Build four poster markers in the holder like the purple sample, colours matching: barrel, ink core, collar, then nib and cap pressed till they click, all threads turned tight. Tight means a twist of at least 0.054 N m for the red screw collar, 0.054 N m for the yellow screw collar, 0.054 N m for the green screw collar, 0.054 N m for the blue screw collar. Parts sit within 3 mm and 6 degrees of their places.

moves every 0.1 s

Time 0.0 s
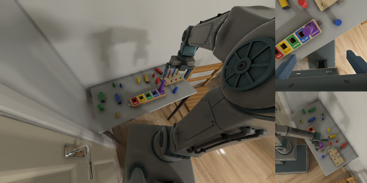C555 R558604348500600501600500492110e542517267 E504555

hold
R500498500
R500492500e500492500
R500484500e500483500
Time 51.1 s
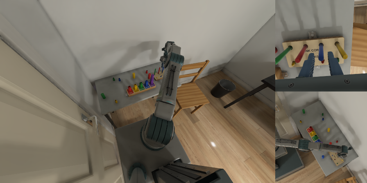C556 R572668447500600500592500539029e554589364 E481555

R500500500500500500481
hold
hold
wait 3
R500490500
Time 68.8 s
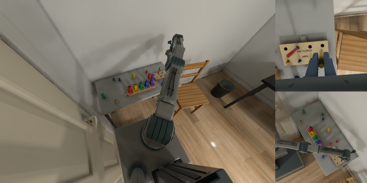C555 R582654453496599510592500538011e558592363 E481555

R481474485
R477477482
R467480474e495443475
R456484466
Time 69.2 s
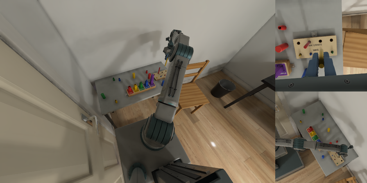C556 R571643445496599509592500538011e556569355 E481555

R449489460
R447495458
R447497458
R448498457
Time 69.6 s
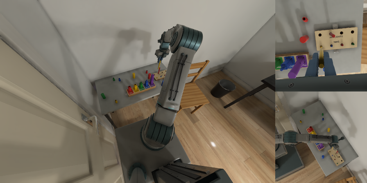C556 R550640428497599510592499538011e548548342 E481555

R447497457
R447498458
R448497458
R448497458
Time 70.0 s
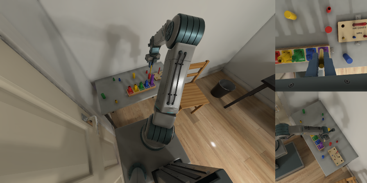C555 R531639413497599510593499538011e538535331 E481555

R448497458
R448498459
R449498460
R453500463
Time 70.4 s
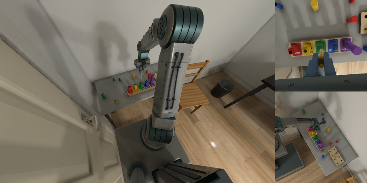C555 R507638394497599510593500538011e528528321 E481555

R466506472
R480511483499499500500
R492509493
hold
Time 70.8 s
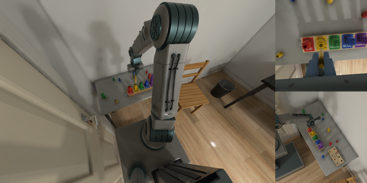C556 R496641386497600509592500539011e524527319 E481555

hold
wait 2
R500500501
hold
hold
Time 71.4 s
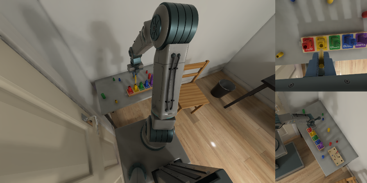C555 R496641386496600509592500539011e524527319 E481555

R500500500501500500500
R499503500503500501500
R499506499505500501500
R499508499
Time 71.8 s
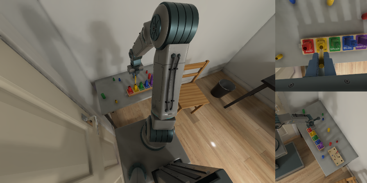C555 R496643386496599513592499539011e523527318 E481555

R499508499502500500500
R500509499
R500508499
R500508500
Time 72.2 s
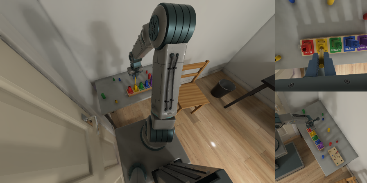C555 R496646385496599514592498539011e523527320 E481555

R500508500
hold
R500502500
R500500500
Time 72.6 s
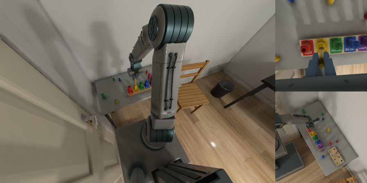C555 R496648386496599514592498539011e522528321 E481555

hold
R500501500
R500510500
R500521500
R500534499
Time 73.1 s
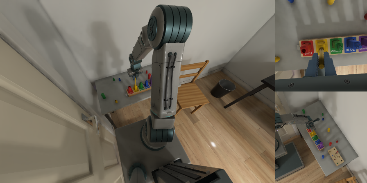C555 R496650386495599515592498539012e522529324 E481555

R500543500
R501541499
R501536498
R501524498
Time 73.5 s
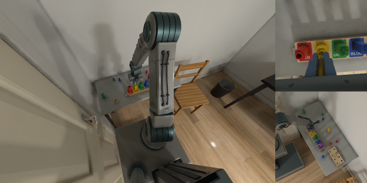C555 R496662386496599514592499539012e519535332 E481555

hold
hold
R500513499499500500500
hold
R501512499
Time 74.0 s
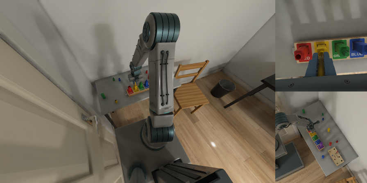C555 R496663386495599515592499539011e519535332 E481555

R501502499e505501501
R502489500
R506467506500501500500
R514451511500502500500
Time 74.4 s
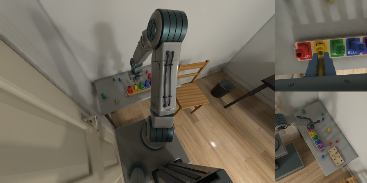C555 R498654387496599515593499538011e523532328 E481555

R530459523500503500500
R544478535500504500500
R551497542500505500500
R553508542500506500500
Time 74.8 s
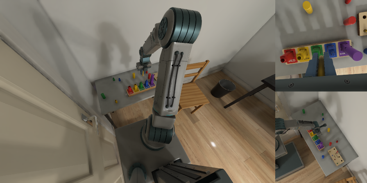C555 R515647401496599514595499532011e531531326 E481555

R553514541500507500500
R553516541500507500500
R552517541500506500500
R552517541501506500500
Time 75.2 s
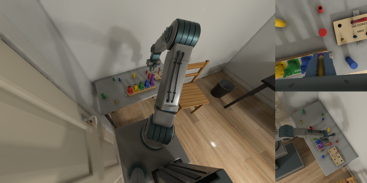C555 R534652416497599514597499524011e541542338 E481555

R552516541501507500500
R552516540500507500500
R552516540500507500500
R552517541501506499500
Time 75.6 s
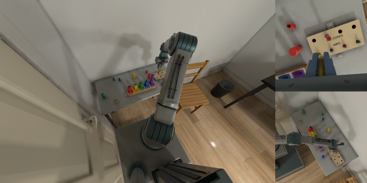C556 R559660435498599514599500514011e551557349 E481555

R552517541501506499500
R550518540501505500500
R545524535500505500500
R539531529500504500500
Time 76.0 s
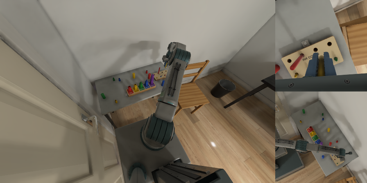C555 R578668450499599514600500507011e558580360 E481555

R524533519
R511530509501501499500
R502518503
hold
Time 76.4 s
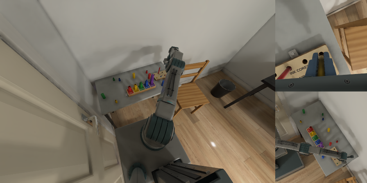C556 R583678454500599515600499505011e560598364 E481555

hold
hold
hold
R500506500
R500512500
